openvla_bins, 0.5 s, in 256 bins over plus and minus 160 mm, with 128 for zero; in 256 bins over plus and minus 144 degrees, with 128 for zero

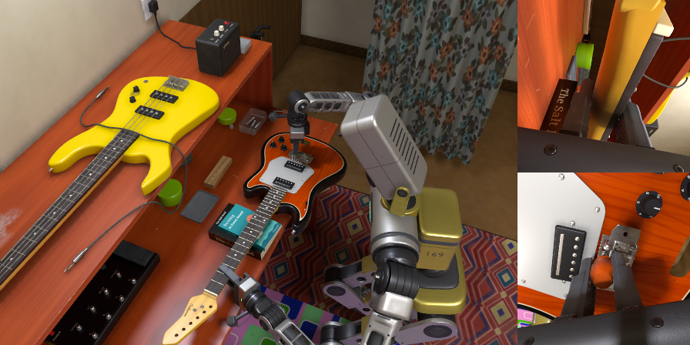R 131 -85 1805, 0 72 70, 0 -70 72, 17. L -104 294 1486, -68 -51 52, 1 -72 -70, 22. Base. Camera 1368, -3 -68 -73

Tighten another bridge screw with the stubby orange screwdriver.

129 128 130 129 168 167 23 128 128 128 128 128 128 0 128 128 128
